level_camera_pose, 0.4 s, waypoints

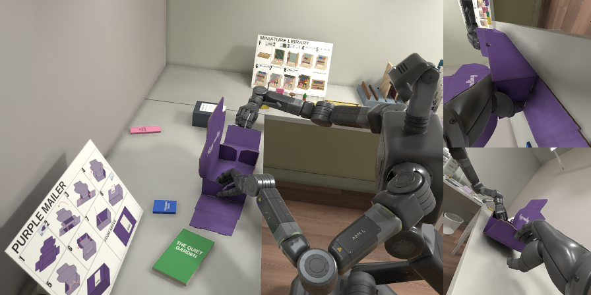R 179 805 1347, -25 73 -64, -26 -69 -68, 48, tips 15 16 125, 21 78 125, 4 78 125, -13 79 122, -27 82 109. L 74 853 991, -73 67 15, -25 -6 -97, 0, tips 15 -38 124, 22 -51 124, 4 -51 125, -12 -49 119, -28 -48 109. Base. Camera 1658, 5 56 83, 100 -9 0
R545701587475573436474431432048t500500500i500500500m500500500r500500500l500500500 L519713498427567515475494403000t500500500i500500500m500500500r500500500l500500500 B500500500

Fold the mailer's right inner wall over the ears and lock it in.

R542699577476573436474431432022t501519496i500489499m500493499r500498500l500497500 L518715497429569514476494403001t509476489i498511494m500504498r500504498l500501500
